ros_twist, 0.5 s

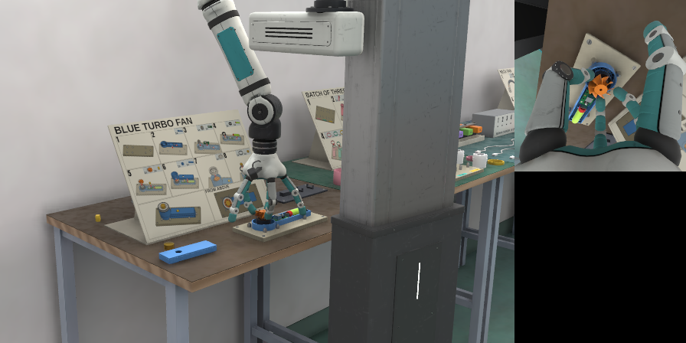R 231 116 55, 0 0 -100, 95 -30 0, 45, tips 0 -28 145, 90 -29 144, 18 25 146, -18 26 146, -91 -29 144. Base. Camera -951 1024 518, 78 -58 -24, -60 -80 1

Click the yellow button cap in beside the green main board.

twist: {linear: {x: 0.054, y: 0.045, z: 0.135}, angular: {x: 0.00, y: 0.00, z: 0.00}}
gripper: {position: 0.048}
thumb: {thumb_x: 0.000, thumb_y: -0.008, thumb_z: 0.002}
index: {index_x: 0.035, index_y: -0.013, index_z: -0.024}
middle: {middle_x: 0.000, middle_y: 0.003, middle_z: 0.000}
ring: {ring_x: 0.000, ring_y: -0.002, ring_z: 0.002}
little: {little_x: -0.037, little_y: -0.013, little_z: -0.027}
cmd_vel: {linear: {x: 0.000, y: 0.000}, angular: {z: 0.000}}
